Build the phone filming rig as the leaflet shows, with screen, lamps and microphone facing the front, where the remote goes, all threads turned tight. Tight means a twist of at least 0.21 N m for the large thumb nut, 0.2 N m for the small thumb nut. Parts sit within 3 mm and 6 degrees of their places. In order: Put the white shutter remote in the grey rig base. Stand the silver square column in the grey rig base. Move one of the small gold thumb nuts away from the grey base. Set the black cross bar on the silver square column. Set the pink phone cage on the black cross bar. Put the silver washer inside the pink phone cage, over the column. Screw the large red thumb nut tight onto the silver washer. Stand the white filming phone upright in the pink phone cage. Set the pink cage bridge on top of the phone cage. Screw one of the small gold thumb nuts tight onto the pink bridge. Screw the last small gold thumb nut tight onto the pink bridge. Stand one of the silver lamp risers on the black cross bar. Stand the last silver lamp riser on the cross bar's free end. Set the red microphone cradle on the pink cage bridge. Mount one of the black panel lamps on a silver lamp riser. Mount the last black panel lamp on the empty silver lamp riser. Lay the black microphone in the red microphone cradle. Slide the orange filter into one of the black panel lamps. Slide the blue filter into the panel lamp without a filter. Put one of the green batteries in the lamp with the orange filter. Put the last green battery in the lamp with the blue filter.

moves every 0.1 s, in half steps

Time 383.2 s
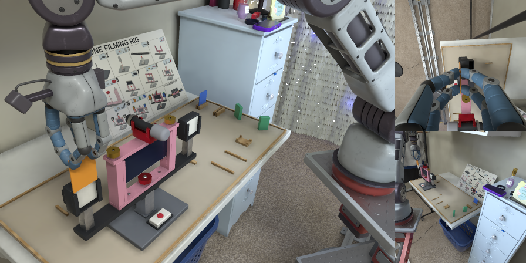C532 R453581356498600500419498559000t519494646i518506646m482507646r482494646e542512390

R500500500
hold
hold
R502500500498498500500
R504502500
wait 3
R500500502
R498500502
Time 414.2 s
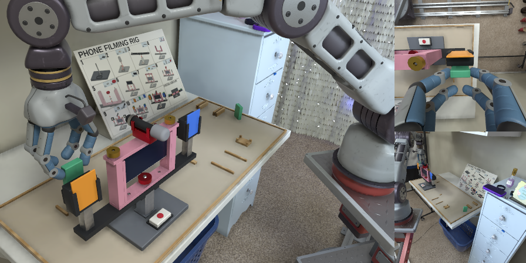C532 R443591364499600500442499419031t519477647i518524647m482511644r482487644e533522393

hold
hold
hold
R500506500
R500510500
R500516500498500498500
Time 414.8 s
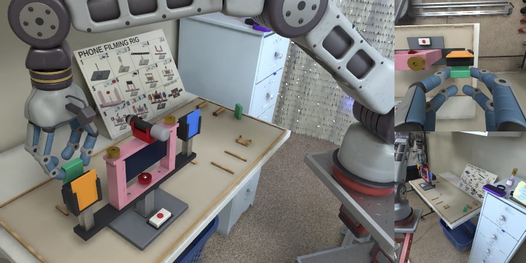C532 R443591364499600499442499419031t519477647i518524647m482511644r482487644e533522393

R500520500t500508497i500488497m500499499r500501499
R500520502t500509497m500498499
Ri500487496r500502499
R500508500500500498500t500511497i500484496m500496499r500504499
R500508500t500512496i500482494m500495498r500506498
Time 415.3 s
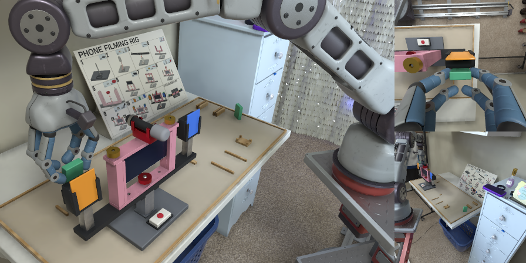C532 R443593364500600498442499419031t519477646i518524646m482509643r482489643e533523393

Ri500482495r500504499
Rt500511497i500484496m500499500r500501500
Rr500499500
Rt500510497i500486496m500501500r500499500
R500504500t500509498m500502501r500498501
R500502500i500487497
R500498500
R500494500t500508497i500488497m500502500r500498500
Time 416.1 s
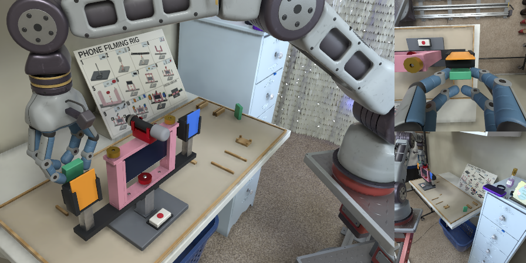C532 R443593364501600498442499419031t519477647i518524647m482508643r482490643e532523394

R500490500t500507498i500489497m500503501r500497501
R500488500i500490497m500503501r500497501
R500490500i500488497m500501501r500499501
Rt500508498m500499500
Rr500501500
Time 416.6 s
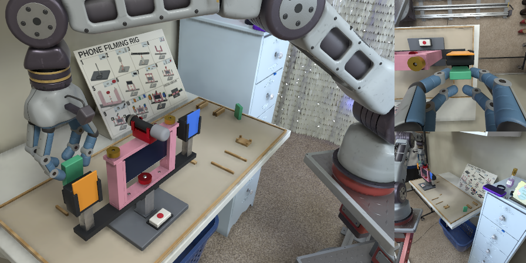C532 R443591364501600499442499419031t519477647i518524647m482511644r482488644e533523393

hold
hold
R500500500496500496500t500507498i500490498m500502500r500498500
R498502502493500491500
R496506502491500487500t500506498i500491498m500503501r500497501
R496508502489500485500i500490497m500501500r500499500
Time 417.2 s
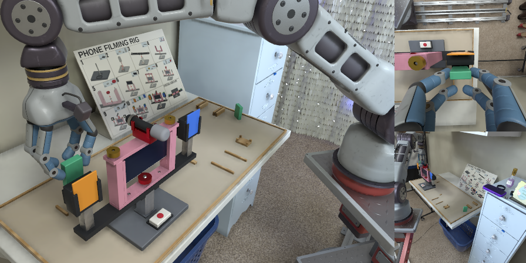C532 R443592365506600495442499419032t519477647i518525647m482512644r482486644e530526394

R498506500491500487500t500508498i500488497m500499500r500501500
Rm500498499r500502499
R502502498498500498500t500509497i500487496m500497499r500503499
R500500500m500498499
Rt500508498i500488497m500499500r500501500
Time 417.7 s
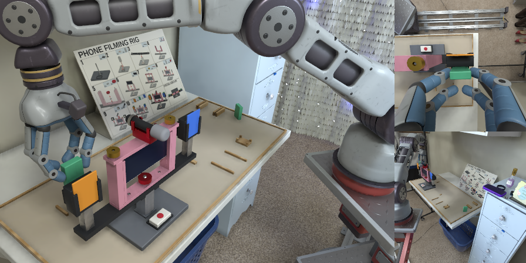C532 R443593364511599491442499419031t519477647i518524647m482510643r482488644e527531395

Ri500489497m500501501r500499501
Rt500507498
Ri500490497m500502500r500498500
R502500498t500506498i500491497m500502500r500498500
R504500498500502500500i500492498m500503501r500497501
R504502498i500491498m500501501r500499501
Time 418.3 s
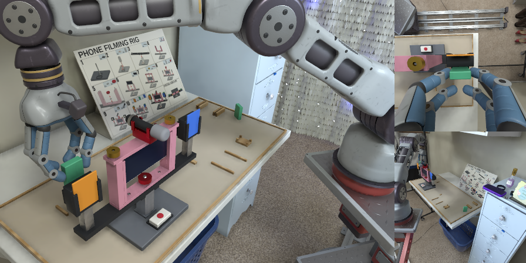C532 R443593364511599491442499419032t519477647i518524647m482512644r482486644e527530395

R502504498498500502500t500508497i500488496m500498499r500502499
R502508498t500509497i500487496r500503498
R502506500r500503499
R500506500t500510497i500486496m500497499r500503499
R500504500i500485496m500496499r500503499
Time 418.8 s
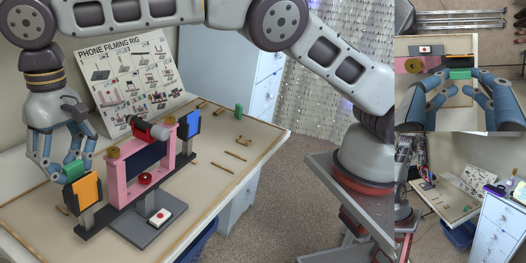C532 R444594364510599490442498419031t519477647i518524647m482511643r482489643e528529396

Rm500497499
Ri500486496m500499500r500501500
Rt500507498i500489497m500503501r500497501
hold
Rm500503501r500497501
R498502500500500498500t500508498r500499501
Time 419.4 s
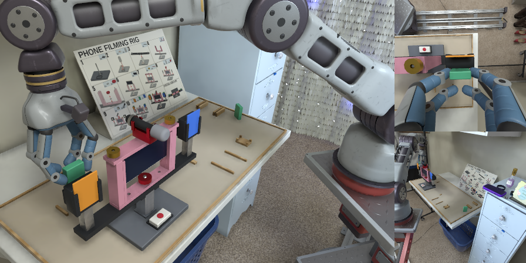C532 R444594364511599490442498419031t519477647i518524647m482511644r482488644e528529396

R498504502498500496500t500509498i500487497m500499500r500501500
R496506502496500496500t500509497i500487496m500498499r500502499
R498504502496500496500t500508498i500489497m500499500r500501500
R498506502496500496500m500501500r500499500
R498508502498500496500t500507498i500490497m500502501r500498501
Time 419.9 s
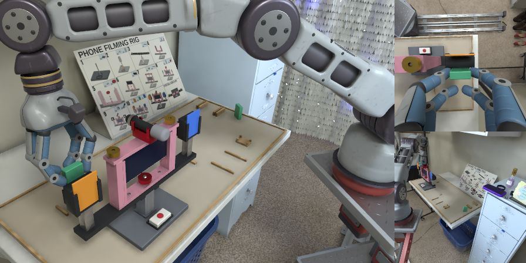C532 R443595364514598487441498419031t519477647i518524647m482510644r482488644e526533396

R500510500m500502501
R500508498m500502501r500498501
R500504500
Rt500506498i500491498
R500502500
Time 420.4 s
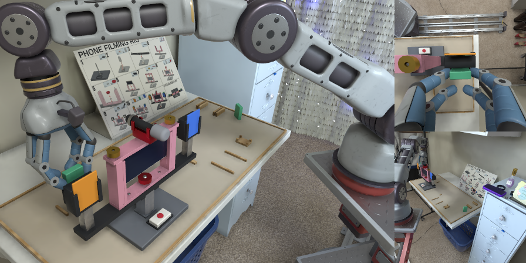C532 R443597364515598487441499419032t519477647i518524647m482512644r482486645e525534396

hold
Rt500507498i500490497
Ri500489497m500499500r500501500
Rr500501499
Rt500504499i500494499
Rt500501500i500500501m500501500r500499500
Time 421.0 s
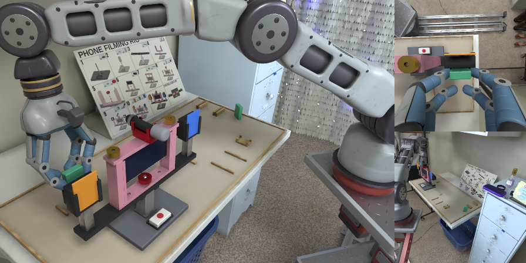C532 R443597364515598487441499419032t519477647i518524647m482512644r482487644e525534396

Rt500499500i500501500
Rm500502500r500498501
Rt500499500i500501499m500502500r500498501
Rt500499499m500502500r500497500
Rt500495500i500504500m500506501r500494501
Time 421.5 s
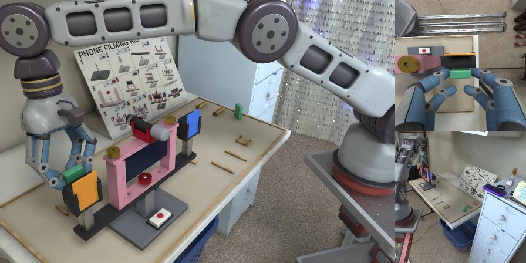C532 R443597364515598487441499419036t519474647i518527647m482514645r482484645e525534396

Rt500492500i500507500m500514501r500487501
Rm500515501r500486501
Rt500497500i500503500m500512501
Rr500494501
hold
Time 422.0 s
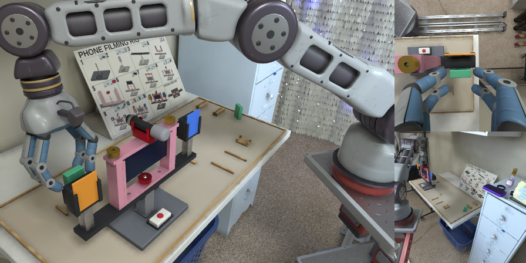C532 R443597364515598487441499419049t519467647i518533647m482531646r482468647e525534396

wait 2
R500496500
R500490500
R502476502
R504466506
R511452519500498502500
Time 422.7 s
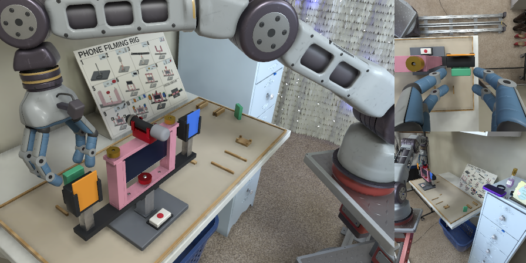C532 R443593365515598487441498419049t519467647i518533647m482531646r482468647e525533396

R519448534500494502500
R534442555500490502500
R545448572500486502500
R557458589500484504500
R564472599500482504500
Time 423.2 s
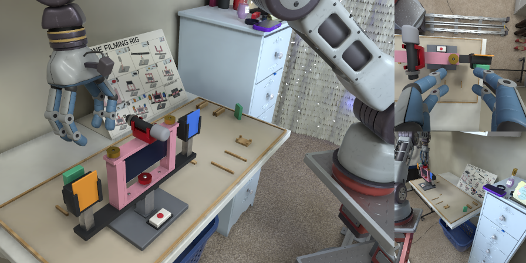C532 R452580379514598488449497414049t519467647i518533647m482531646r482468647e536515404

R568484606500482504500
R568492608502482504500
R568502608502482504500
R568510608502480504500
R566518607502480504500
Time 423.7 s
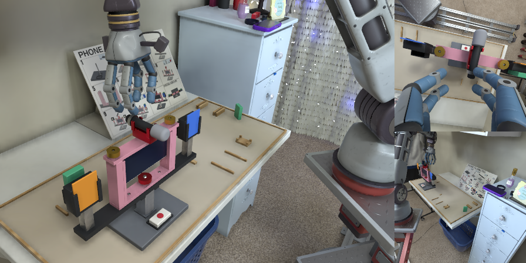C532 R468579404511599490462495408049t519467647i518533647m482531646r482468647e554496417

R566524605502482504500
R566530603502482504500
R566532603502482504500
R566536605502480504500
R566538605502482504500
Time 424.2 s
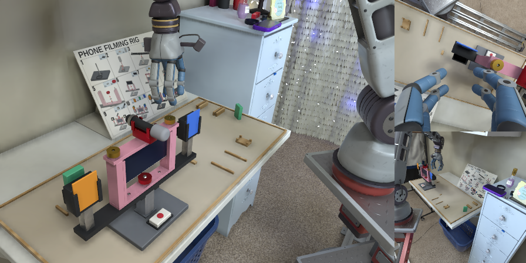C532 R484586430509599492478494403049t519467647i518533647m482531646r482468647e567489426

R564540603502482504500
R562542601502482504500
R562546601502482504500
R564548599504482502500
R564548601504482502500
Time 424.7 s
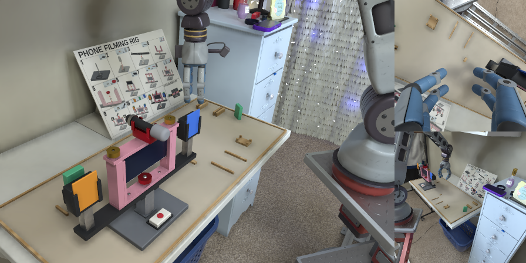C532 R500597456506600494495494400049t519467647i518533647m482531646r482468647e574486435

R562548601504482504500
R562548601502482504500
R562548599502482504500
R562550599504482502500
R562548599504482502500
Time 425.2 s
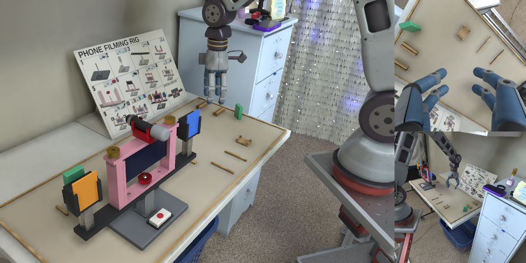C532 R516609482503600496511496401049t519467647i518533647m482531646r482468647e577488446

R562548601504482502500
R562548601504482504500
R560550599504482504500
R559548595504484502500
R552544584504486502500
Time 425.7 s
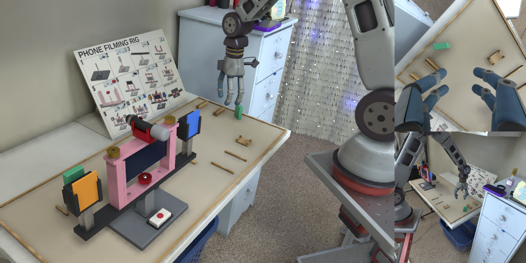C532 R533623510501600499528499404049t519467647i518533647m482531646r482468647e578493462

R543538570504488502500
R530532549502490500500
R520524530502494500500
R509516515
R504508504
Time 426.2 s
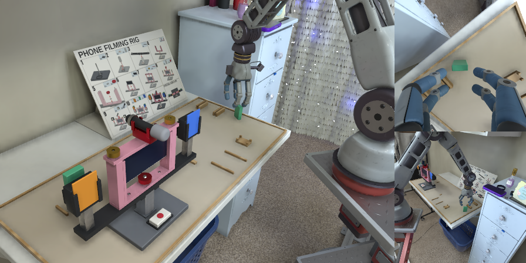C532 R541630521499600500534500406049t519467647i518533647m482531646r482468647e579497471

R500504500
hold
hold
R500506500
R500514500
R500524500
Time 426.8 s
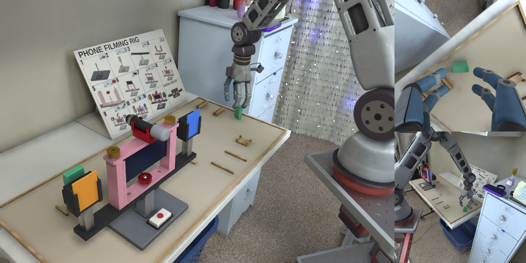C532 R541632521500600500534501406049t519467647i518533647m482531646r482468647e578498471

R500528500
R500526500
R500520500
hold
hold
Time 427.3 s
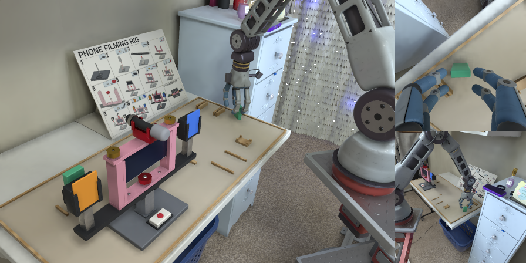C532 R541637521500600500534501406049t519467647i518533647m482531646r482468647e576501474

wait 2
Rt500502500i500497500m500499501r500502500
Rt500506500i500494500m500495501r500506500
Rt500509500i500491500m500492500r500509500
Rt500506500i500494500m500494500r500506500
Rt500506500i500494500m500494500r500506500
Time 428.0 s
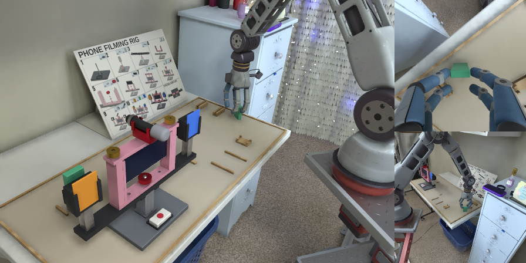C532 R541637521500600501534501406036t519475647i518526647m482526647r482475647e576501474

Rt500505499i500493498m500494499r500506499
Rt500514495i500479492m500481493r500519493
Rt500521491i500468486m500472487r500528487
Rt500519492i500472488m500481491r500519491
Rt500515494i500476491m500495498r500505498
